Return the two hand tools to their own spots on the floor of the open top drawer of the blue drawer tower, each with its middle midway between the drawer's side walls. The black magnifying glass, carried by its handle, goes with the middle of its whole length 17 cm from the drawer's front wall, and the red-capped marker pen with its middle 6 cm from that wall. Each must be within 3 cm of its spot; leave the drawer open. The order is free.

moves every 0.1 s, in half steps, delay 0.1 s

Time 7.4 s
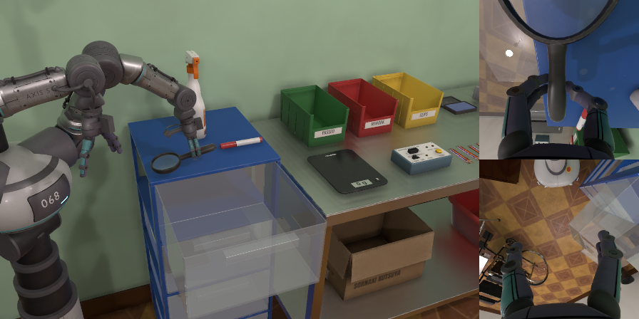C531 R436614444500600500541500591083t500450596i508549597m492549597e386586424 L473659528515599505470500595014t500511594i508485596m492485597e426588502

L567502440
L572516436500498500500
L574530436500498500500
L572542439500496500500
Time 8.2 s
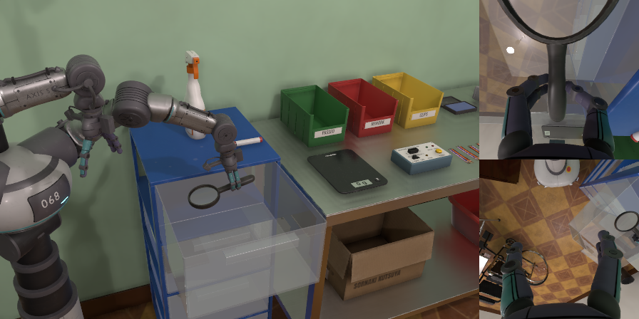C531 R436614444500600500541500591083t500450596i508549597m492549597e386586424 L501672504515599506467500594014t500511594i508485596m492485597e444609491

L520598483
L513600490500498500500
L507600493
L504602496
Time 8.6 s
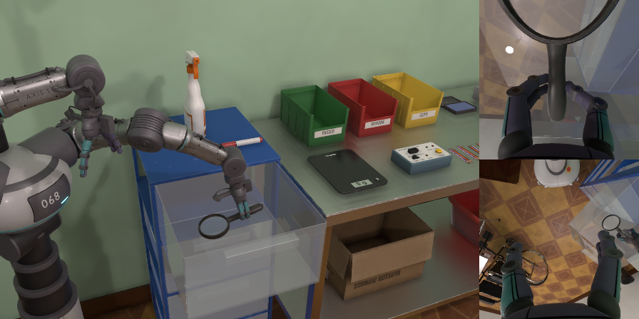C531 R436614444500600500541500591083t500450596i508549597m492549597e386586424 L506693500515599506465500594014t500511594i508485596m492485597e451624491

L501598499
L500590500t500471477
L499574499
L500554500
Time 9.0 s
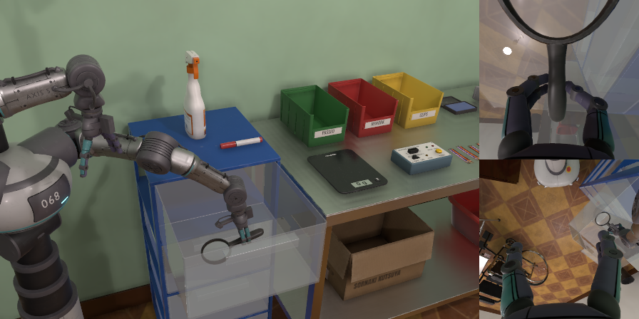C531 R436614444500600500541500591083t500450596i508549597m492549597e386586424 L507714499515599506465500594014t500511594i508485596m492485597e454641493

L500536500
L499522501
L499512501t500483491i500512496m500520492
Lt500499500i500500501m500500501
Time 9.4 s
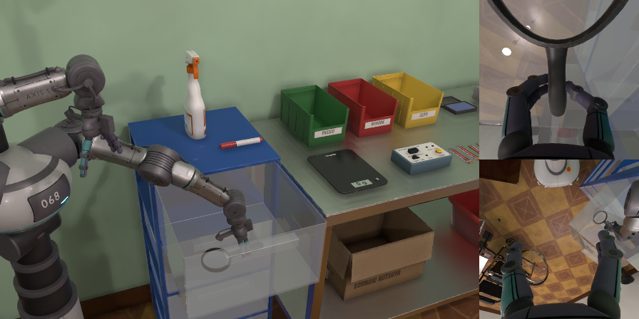C531 R436614444500600500541500591083t500450596i508549597m492549597e386586424 L507723499515599506465500594014t500511594i508485595m492486597e454650496

Lt500501500i500499501m500499500
hold
Lt500499499i500498501m500499500
Lt500500499i500497501m500498500
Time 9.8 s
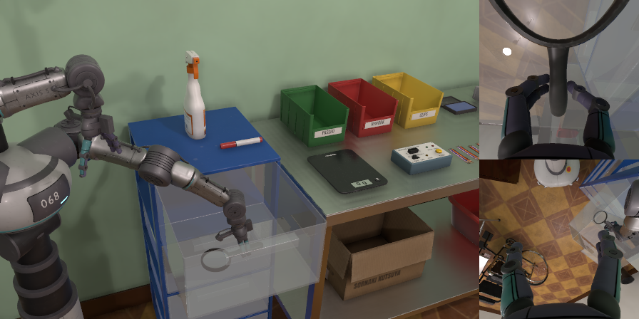C531 R436614444500600500541500591083t500450596i508549597m492549597e386586424 L507723499515599505465500594017t500514595i508485595m492484597e454650496

Lt500503500i500494501m500495500
Li500493502
Li500492502m500494500
Li500492503
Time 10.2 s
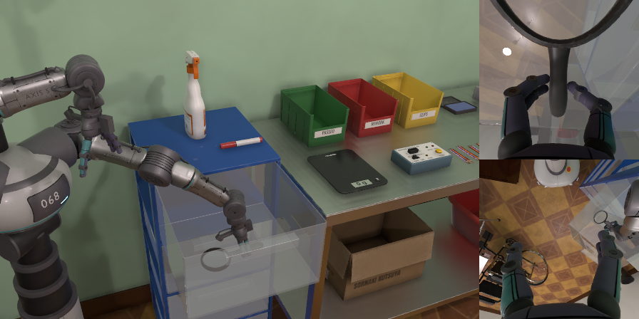C531 R436614444500600500541500591083t500450596i508549597m492549597e386586424 L507723499515599505465500594020t500515594i508485594m492482596e454650496

Lt500502501i500491503m500495501
Li500490503
Li500489503
Lt500502500i500488503
Li500487503m500498501
L499494499t500506501i500484503m500496501
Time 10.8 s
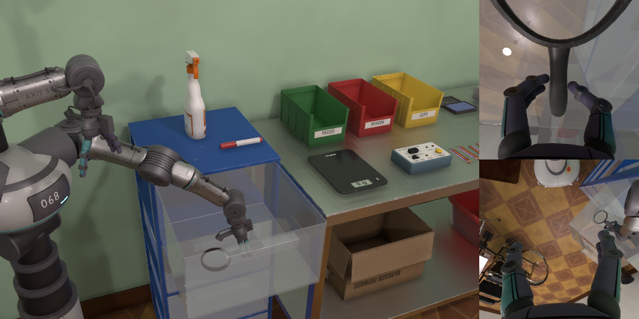C531 R436614444500600500541500591083t500450596i508549597m492549597e386586424 L507723499515599505465500594023t500516595i508484594m492479597e454650496

L499474499i500482503
L500444500i500485501m500500499
L500416503i500501500m500502499e496424479
L499398507i500509499m500503499
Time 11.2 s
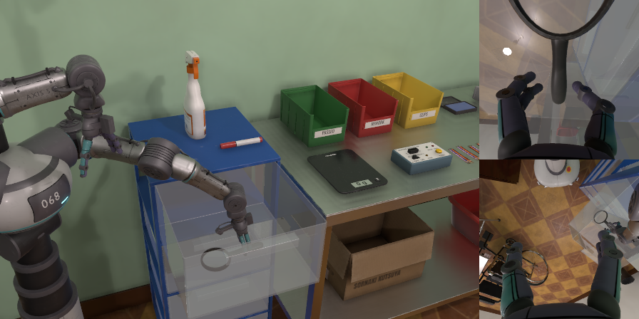C531 R436614444500600500541500591083t500450596i508549597m492549597e386586424 L507715499515599505465500594038t500521596i508467597m492476597e454644494

L497390511i500511499
L497388517i500508499
L496388524
L495390531i500502500
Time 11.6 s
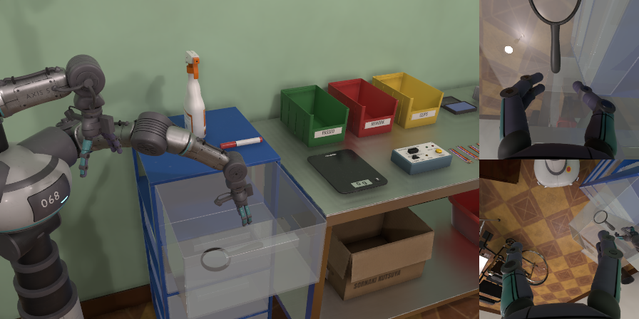C531 R436614444500600500541500591083t500450596i508549597m492549597e386586424 L506692502515599506465500594032t500522596i508477597m492478597e452625492

L493394541e478438514
L491400552501500499500
L489410565
L487422579
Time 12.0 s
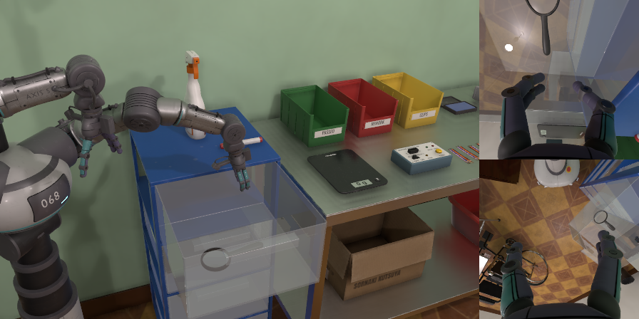C531 R436614444500600500541500591083t500450596i508549597m492549597e386586424 L505670512516599506465500594032t500522596i508478597m492479597e447611495

L485438592
L485454601
L484470608
L484488610501500499500
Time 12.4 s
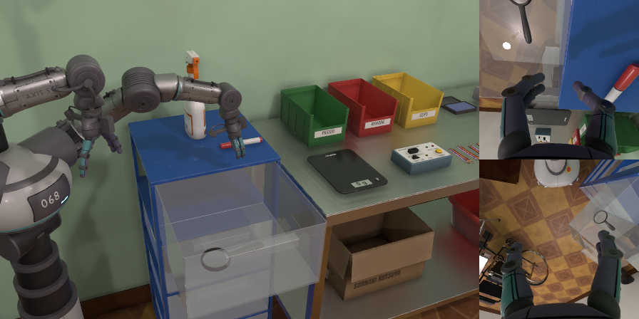C531 R436614444500600500541500591083t500450596i508549597m492549597e386586424 L502658532516599506465500594032t500522596i508478597m492479597e445604507

L483506609e503510565
L485520598e505520558
L488528578e508522549
L492524551e505518532
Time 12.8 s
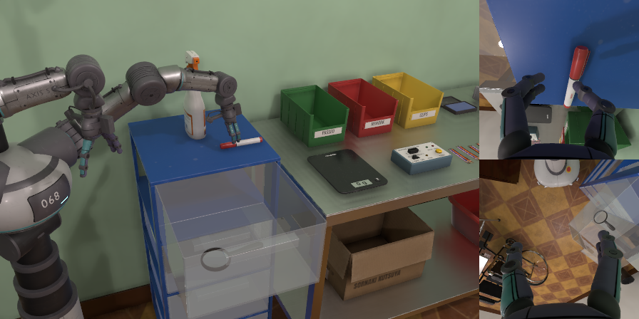C531 R436614444500600500541500591083t500450596i508549597m492549597e386586424 L499660554516598506465500594032t500522596i508478597m492479597e445605521

L495512523
L499504504
hold
hold
L506522503
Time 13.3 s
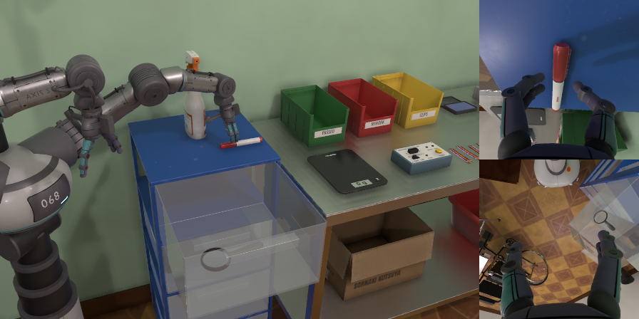C531 R436614444500600500541500591083t500450596i508549597m492549597e386586424 L498662558517598507465500594032t500522596i508478597m492479597e446608525

L510542504499498499500
L510540504
L506524503
L501510501
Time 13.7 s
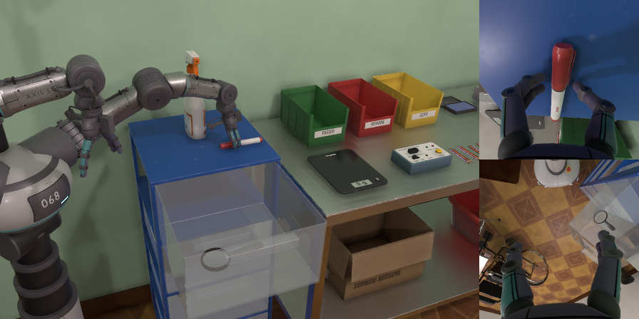C531 R436614444500600500541500591083t500450596i508549597m492549597e386586424 L500669559517598506465500593032t500522596i508479596m492479597e448611526

L501510501501500501500t500497500i500503501m500503500
Lt500493500i500506501m500507500
Lt500490500i500510501m500510500
L500508503t500489500i500510502m500511500
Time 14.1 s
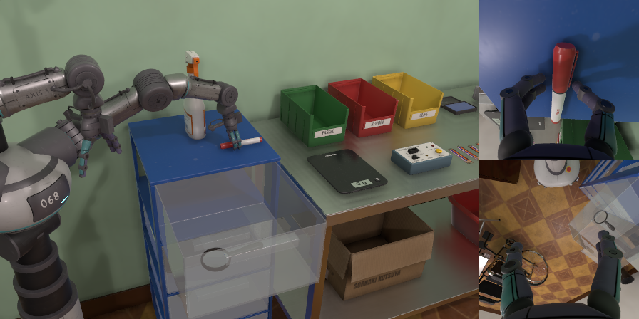C531 R436614444500600500541500591083t500450596i508549597m492549597e386586424 L500669559517598506465500594029t500520596i508479595m492481597e448612527

Lt500496500i500510501m500505500
Lt500497500i500511501m500503500
L499510504t500493497i500505499m500507497
Lt500478487i500515495m500518491
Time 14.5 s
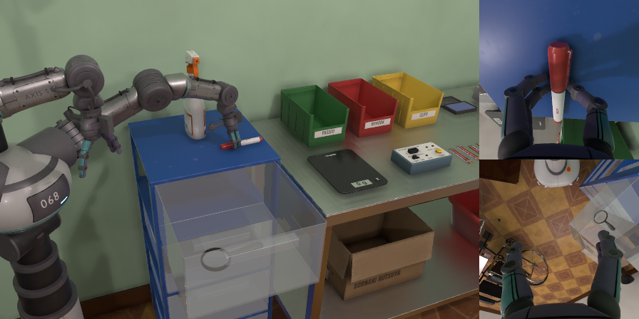C531 R436614443500600500541500591083t500450596i508549597m492549597e386586424 L500669558517598506465501594017t500513596i508482596m492487597e448612527

Lt500469476i500525489m500527484
Lt500470474i500525489m500530481
L499500501t500471475m500530480
L500488500t500473477m500531480
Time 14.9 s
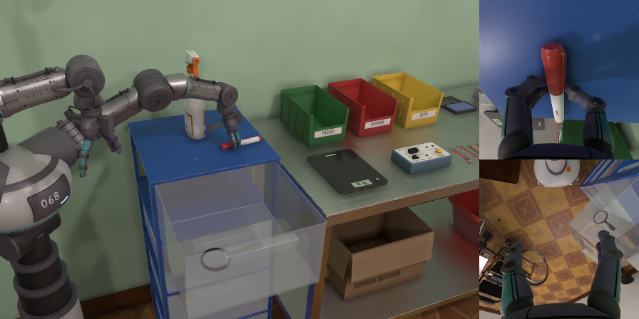C531 R436614444500600500541500591083t500450596i508549597m492549597e386586424 L500669559517598506464501593010t500508594i508485594m492488597e448612527

L500470492t500473478i500524489m500531479
L501448479t500475481i500522490m500529482
L503450477t500480487i500517493m500525486
L501472487t500480488
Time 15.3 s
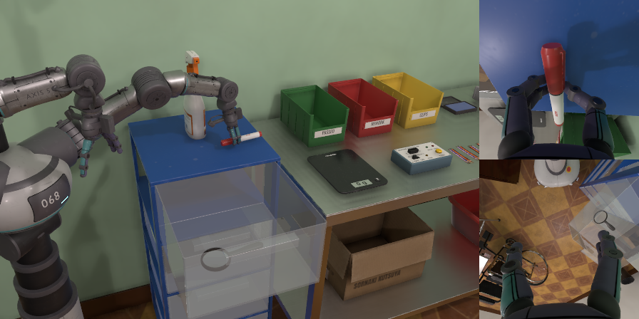C531 R436614444500600500541500591083t500450596i508549597m492549597e386586424 L500663557517598506464500593010t500508593i508485595m492488597e447609525

L500492497
Li500516494
hold
L500498486
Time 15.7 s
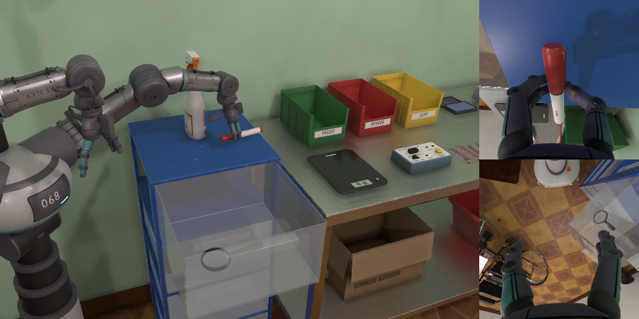C531 R436614444500600500541500591083t500450596i508549597m492549597e386586424 L500660555517598507465500594011t500509594i508486595m492488597e446608524

L501494462
L502492435499502499500
L502492412496504499500
L503494400496506499500e491482435
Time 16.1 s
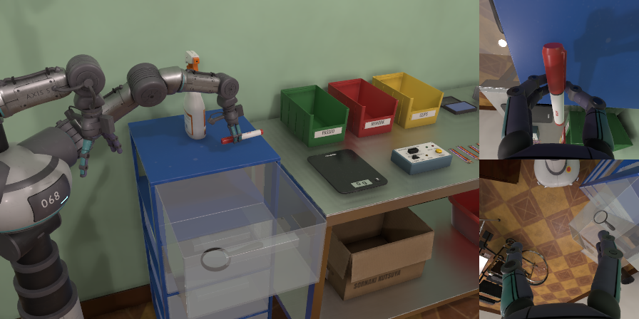C531 R436614444500600500541500591083t500450596i508549597m492549597e386586424 L501659548517598506465500594011t500509594i508486595m492488597e446605519

L503498391496506499500
L502504387496506499500
L502508387494506500500
L502514390494506500500
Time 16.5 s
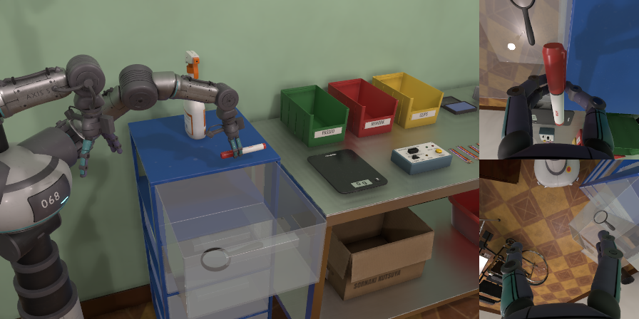C531 R436614444500600500541500591083t500450596i508549597m492549597e386586424 L501659525518598502469503595011t500509594i508486595m492488597e443602505

L503520391494506497500
L503526391494508497500
L502534392494508497500e498524445
L503544397496506499500
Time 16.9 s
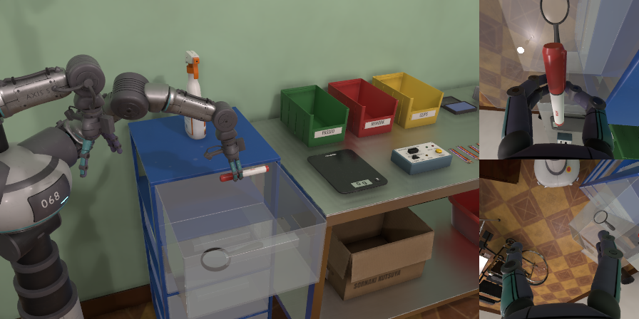C531 R436614444500600500541500591083t500450596i508549597m492549597e386586424 L502663501519598498474507596011t500509594i508486595m492488597e441603494

L503552402496506499500
L502566412494506500500
L501580425496504499500
L502592441
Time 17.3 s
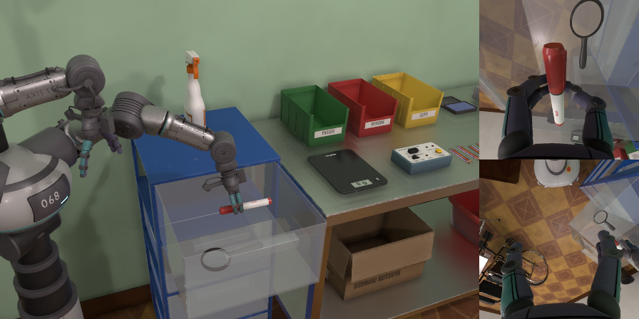C531 R436614444500600500541500591083t500450596i508549597m492549597e386586424 L502674481520598494478511597011t500509594i508486595m492488597e442611484

L501602459499502499500
L500608475
L500610486
L500606492
